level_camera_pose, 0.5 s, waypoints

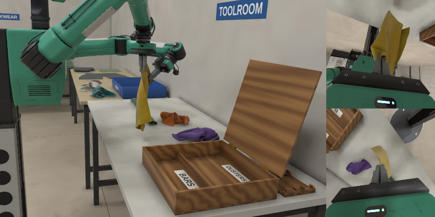R -88 179 1456, 1 100 -7, -97 2 24, 3. L -57 231 1534, -66 63 -42, 53 -1 -85, 3. Base. Camera 1378, 1 24 97, 100 -4 0
R478545614501600493403502524003 L486558634434563458553499415003 B500500500

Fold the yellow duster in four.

R472546618502600502414501551001 L485556637438570464549499413003
